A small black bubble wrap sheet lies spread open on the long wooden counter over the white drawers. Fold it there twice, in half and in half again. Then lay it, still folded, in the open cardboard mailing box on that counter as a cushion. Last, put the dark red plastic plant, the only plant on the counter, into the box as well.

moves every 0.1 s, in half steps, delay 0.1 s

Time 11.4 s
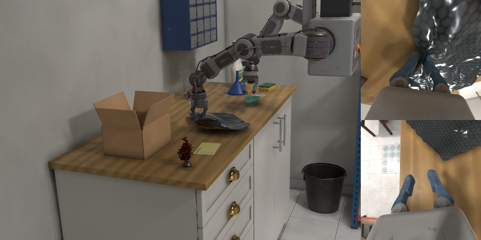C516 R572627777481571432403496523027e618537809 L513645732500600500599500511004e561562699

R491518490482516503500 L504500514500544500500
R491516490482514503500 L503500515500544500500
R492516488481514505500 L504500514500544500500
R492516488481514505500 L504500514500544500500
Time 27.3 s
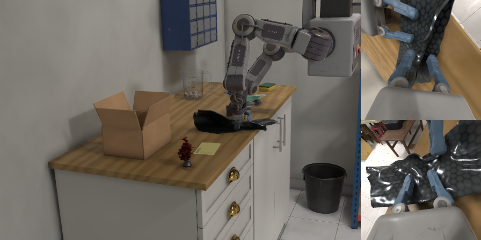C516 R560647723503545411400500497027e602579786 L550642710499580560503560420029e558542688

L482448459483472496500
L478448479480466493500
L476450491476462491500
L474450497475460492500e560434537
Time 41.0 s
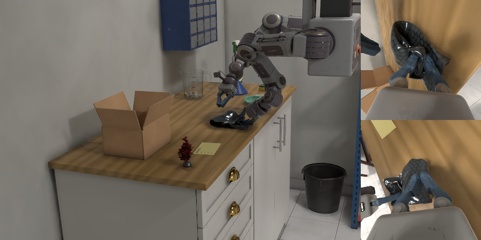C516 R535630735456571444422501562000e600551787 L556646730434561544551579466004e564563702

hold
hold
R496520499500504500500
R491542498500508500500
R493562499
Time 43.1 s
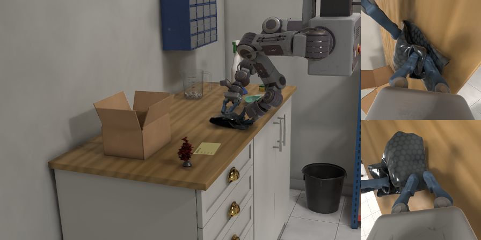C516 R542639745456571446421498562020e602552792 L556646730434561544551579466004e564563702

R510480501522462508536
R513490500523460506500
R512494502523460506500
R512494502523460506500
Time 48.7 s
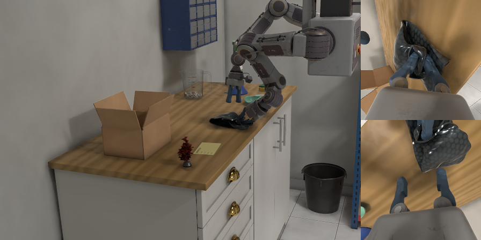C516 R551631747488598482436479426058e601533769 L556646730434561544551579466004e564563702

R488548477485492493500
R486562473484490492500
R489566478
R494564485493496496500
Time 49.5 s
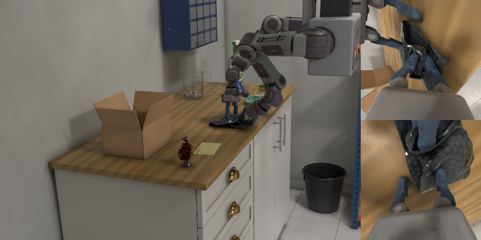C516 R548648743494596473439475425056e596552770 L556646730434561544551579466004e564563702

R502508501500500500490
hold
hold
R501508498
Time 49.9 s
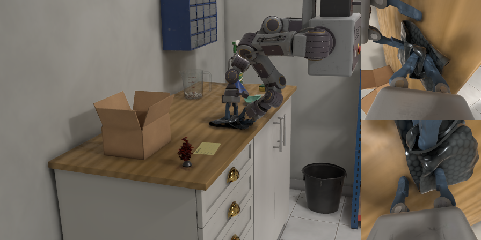C516 R549648743495596474439476425050e596552770 L556646730434561544550579466004e564563702

R498508496
hold
R500508497499500502490
hold
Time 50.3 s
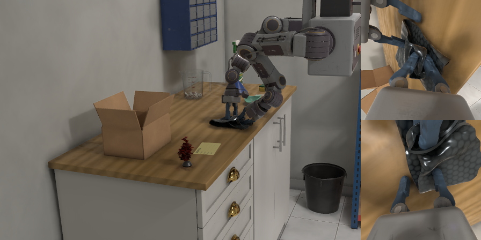C516 R548648743495596474439476425045e596552769 L556646730434561544551579466004e564563702

hold
R501508496
R503508497499500502490
hold
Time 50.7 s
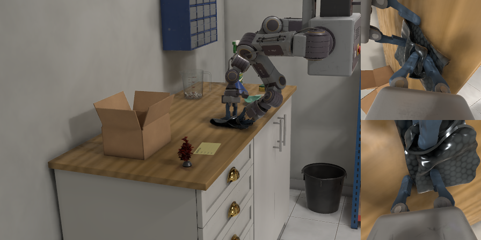C516 R548648743494596473439475425035e596552770 L556646730434561544551579466004e564563702

hold
hold
R504508501500500500490
hold
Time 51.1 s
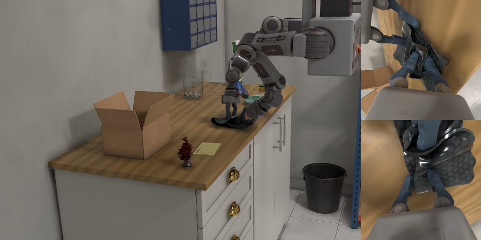C516 R548648743493596472439474425025e596552770 L556646730434561544551579466004e564563702

R504510501501500498500
hold
R506510502503500497490
hold
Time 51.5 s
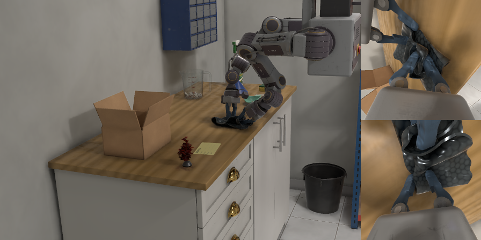C516 R547648743493596472440473425017e596553770 L556646730434561544551579466004e564563702

hold
L501510498
R509512502501500498494
R507512501501500498495
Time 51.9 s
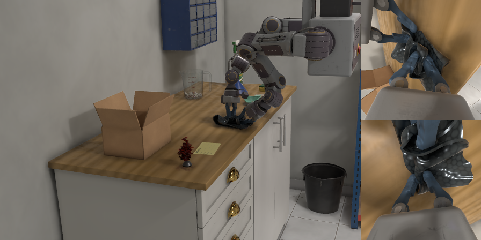C516 R547648743493596472440474425009e596553770 L556646730434561544551579466004e564563702

hold
R507512504
hold
hold
hold
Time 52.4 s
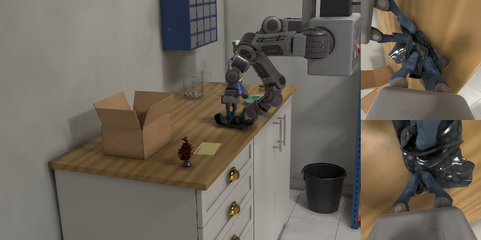C516 R547648743493596472440473425006e596553770 L556646730434561544551579466004e564563702

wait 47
L501510498500498500520
hold
hold
L501512498
hold
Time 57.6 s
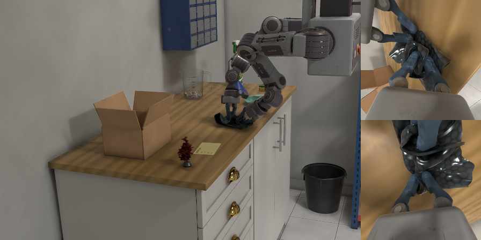C516 R547648743493596472440473425006e596553770 L556646730434560544550580467008e564563702

hold
R509512502
hold
hold
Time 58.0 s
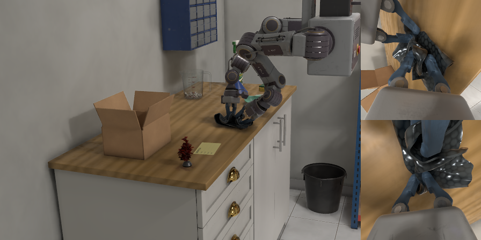C516 R547648743493596472440473425006e596553770 L555645731433560545550580467019e564563702

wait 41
L508520494
L511518493
L512514492
L513510490
L520506483498498496500
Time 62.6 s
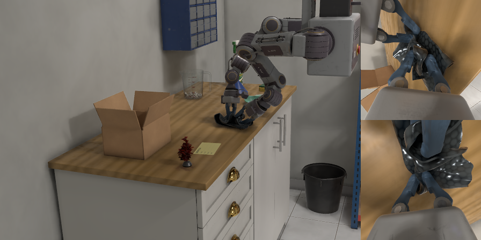C516 R547648743493596472440473425006e596553770 L555644730433560544550580467021e563563702

L537504471496500492500e527502533
L540496455495500488500e565466575
R509510502 L528482435488496483500e548430555
R507506504 L506470414481492476500e488398477
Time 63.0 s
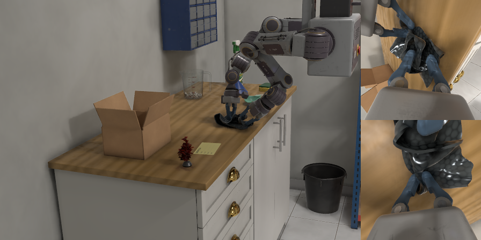C516 R548648743493596472440473425006e596553770 L561643724437565543555576465024e570559710

R504502501 L486462405477490468500e434368388
R503500500503500497490 L481462411477490462500e424362332
R504496501503502497500 L480458421479492459500
R505486507504504498500 L482456428481490458500
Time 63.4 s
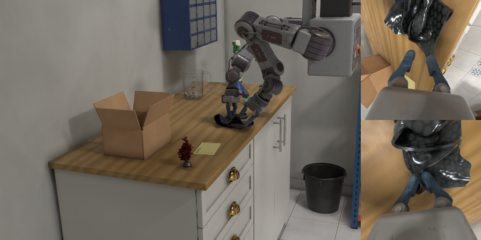C516 R548647743494596473439475425005e596552770 L557635706451583527572556459024e559537687

R508470515505512497500 L478450432483486457500
R509452526509518495500 L477444437485480459500
R513434537515526492500 L473438441489474463500
R515422544516532490500 L472436443491470464500
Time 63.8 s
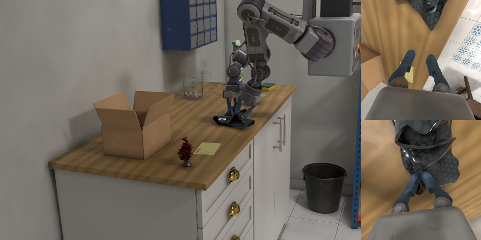C516 R550640747493597478432479430005e598543771 L553627696467593515586536463024e562522662

R519416549519536490500 L471434444493468465500
R519414552519538490500 L471434447491466467500
R520412554519538490500 L473434449490466468500
R524412556517540488500 L474436450492468470500
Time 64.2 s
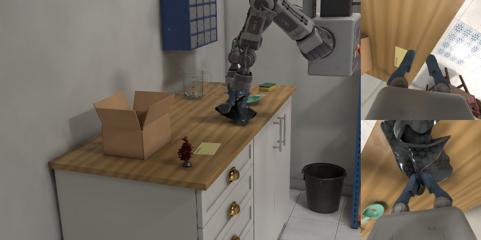C516 R553625756495599490417490445005e603530772 L548615686484599506597517480024e571514649

R525416560515542489500 L477444455492472472500
R526422563512544492500 L481454463494476476500
R527430567509546492500 L486468476496482483500
R529438568507548495500 L491478482496488489500
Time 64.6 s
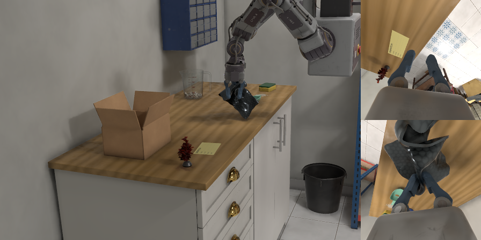C516 R557611766498600498406498467005e610520775 L545606680498600501600502494024e575511645

R530446570504548495500 L495490491
R532450571503548497500
R531452572500548497500 L498500499
R531452572500548500500
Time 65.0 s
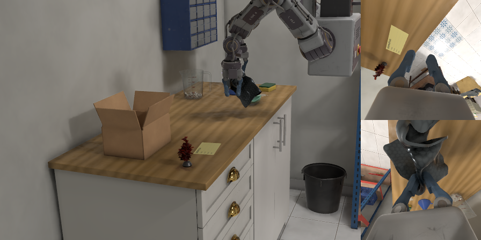C516 R563600780500600500400500499005e617514781 L544605678501600500600499497024e576511645

R532454571500548500500
R530454570501546498500
R530454570501546498500
R530454570501546498500
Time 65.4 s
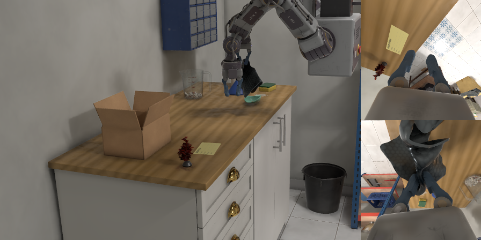C516 R568593791500600500403500524005e625510787 L544605678501600500600499497024e576511645

R530454570500548500500
R530454570500548500500
R529456568500546500500
R527458564501542498500
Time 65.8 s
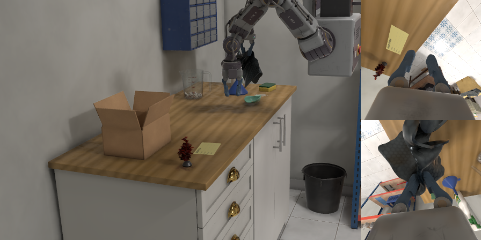C516 R574585803499600500414500551005e632507791 L544605678501600500600499497024e576511645

R523466553501534498500
R516476537501526498500
R509488520
hold
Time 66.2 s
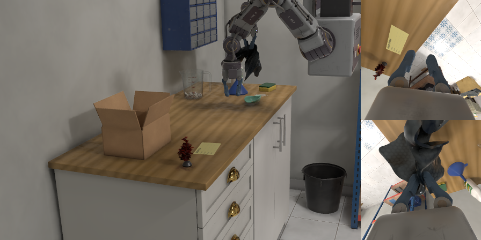C516 R577580811500600500424500565005e635506792 L544605678501600500600499497024e576511645

R500498503500502500500
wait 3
B500501501
B500503506
B500507515
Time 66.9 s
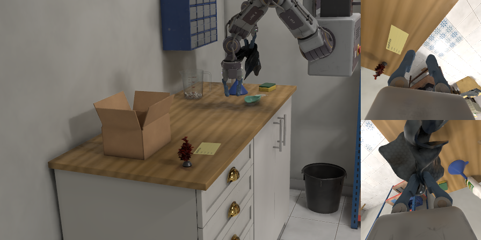C516 R577580811500600500424500565005e634506792 L544605678501600500600499497024e576511644

B500511526
B501516536
B501522545
B502527552
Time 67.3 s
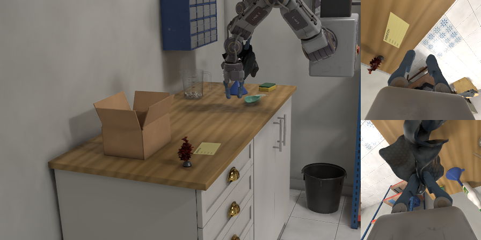C516 R564580797500600500418500557005e623506784 L545605661501600500600499507024e580511631

R500502497 B503531560
B505536566
B507540572
B511544576
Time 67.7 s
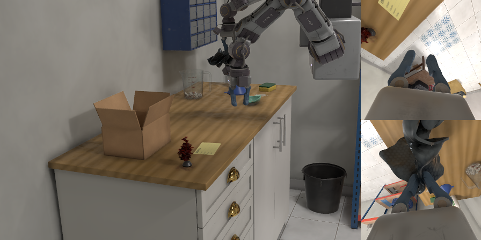C516 R544580771500600500410500543005e602506765 L548605634501600500597499524024e589511606

B514546579
B518548581
B521549582
B525549582
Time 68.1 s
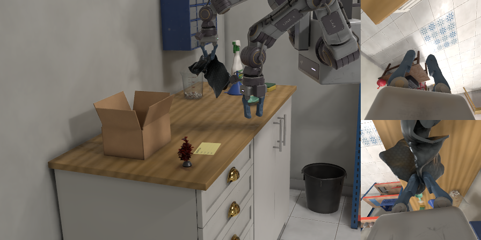C516 R517580720500600500402500517005e576506734 L557605589501600500587499549024e602511577

B528547580
B530544577
B531540573
B531536568
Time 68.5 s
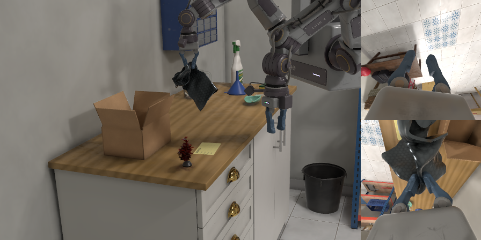C516 R501580678500600500400500497005e554506699 L567605557500600500576499565024e615511552

B530531561
B528526554
B524522546
B520517537
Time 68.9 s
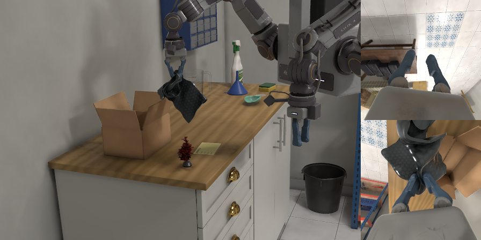C516 R491580639500600500402500479005e540506671 L577605533500600500563499578024e624511536

B514512528
B506505518
B500501509
hold
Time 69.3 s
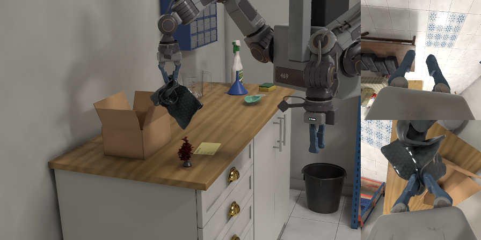C516 R489580624500600500404500472005e536506662 L583605524500600500557499582024e628511533

hold
hold
hold
hold
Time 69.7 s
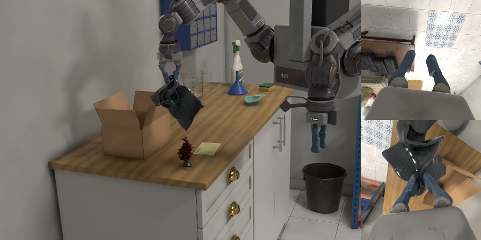C516 R489580624500600500404500472005e536506663 L583605525500600501557499582024e628511533

hold
hold
R492502516500506500500
R482504534500514500500
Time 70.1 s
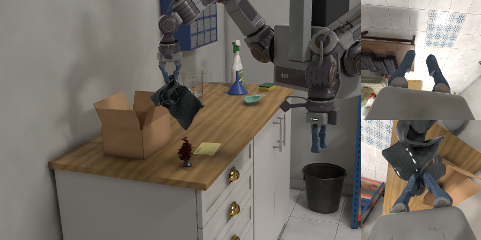C516 R489580625500600500404500473005e536506663 L583605525501600500557499582024e628511533

R467508561500524500500
R458510579500530500500
R450514591500536500500
R446514599502538501500
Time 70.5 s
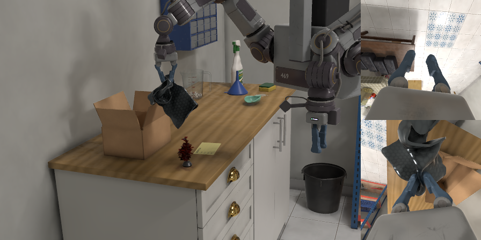C516 R483581635500600499401500486005e533508669 L583605525500600501557499582024e628511533

R447516601502540501500
R445514603502540501500
R445514603500540500500
R444514602500540500500
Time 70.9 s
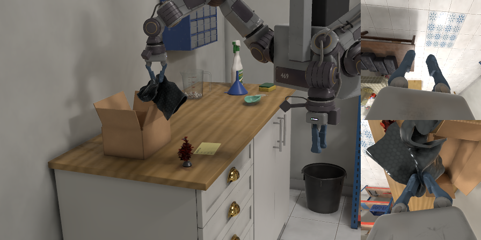C516 R474584653500600499401500510005e529511675 L583605525500600501557499582024e628511533

R446514599502540501500
R452514592502538501500
R460512576502532501500
R470508555502524501500
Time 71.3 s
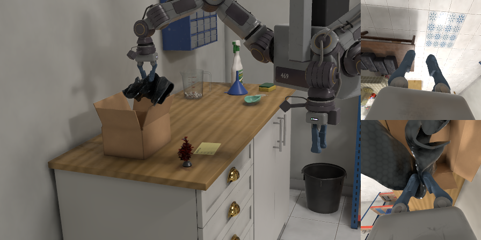C516 R465586670500600499406500533005e525517678 L583605525500600501557499582024e628511533

R482504531
hold
hold
hold
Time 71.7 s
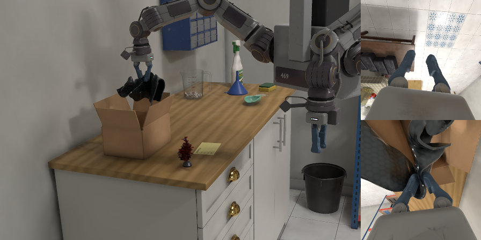C516 R462587676500600500408500540005e523518678 L583605525501600501557499582024e628511533

R500500500
hold
R499500502500502500500
R492500504500508503500
R482498506502516504500
R471498510504526508500
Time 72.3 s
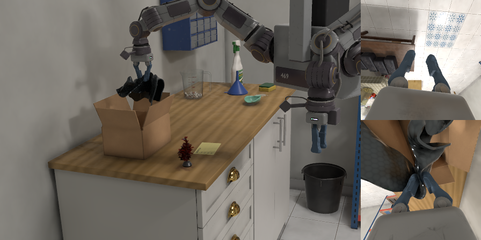C516 R460587676498600500411498545005e523519678 L583605525501600500557499582024e628511533

R461500512504534514500
R459508515505536519500
R462520515508534525500
R473540511510526532500
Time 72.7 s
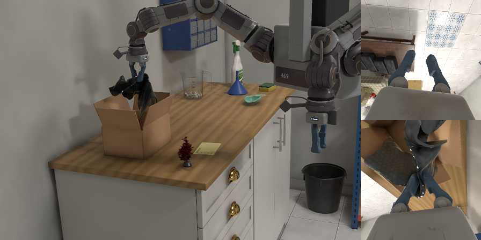C516 R453589679487599506423487562005e521522678 L583605525500600500557499582024e628511533

R485558506513518537500
R493566502515510541500
R497564500514506540500
R498552499510504535500
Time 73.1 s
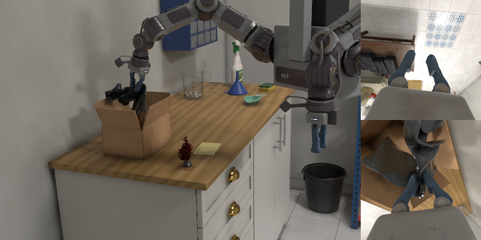C516 R452600680466593515433465565005e522523685 L583605525501600501557499582024e628511533

R500538497508504528500
R500522497
hold
hold
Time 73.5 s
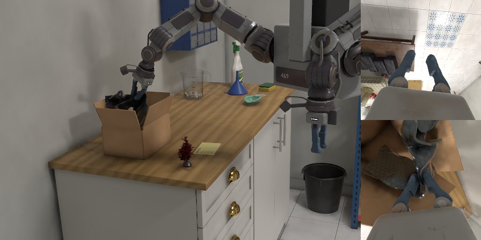C516 R452604679458589518438457565005e522524687 L583605525501600500557499582024e628511533

hold
hold
hold
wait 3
R504520498503498500500
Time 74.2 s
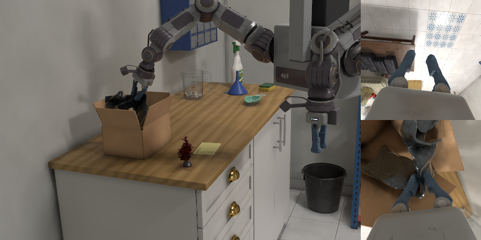C516 R452604679458589518438457565005e522524687 L583605525501600501557499582024e628511533

R509542495503496500500
R515568492503492497500
R518580491503490497500
R516584493502488494500
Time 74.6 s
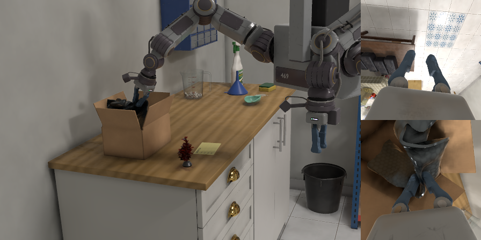C516 R454614678459589518435457562005e519528687 L583605525501600500557499582024e628511533

R515582494502488491500
R511576496500488487500
R511572499499488486500
R510564501499486486500
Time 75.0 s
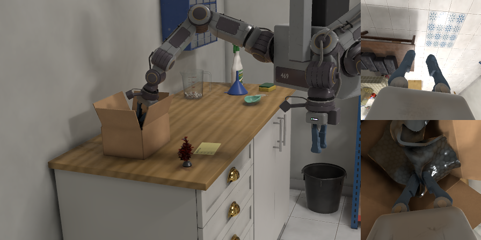C516 R456628677463592516428461557005e515535685 L583605525501600500557499582024e628511533

R510558501498486483500
R510552501498486483500
R511546499497486482500
R513544500496486483500
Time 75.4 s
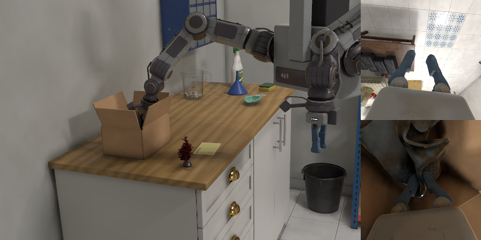C516 R458638677472595513420469551005e512541683 L583605525501600500557499582024e628511533

R513542497494488482500
R511538499496488483500
R510532498496490486500
R507520498498492490500
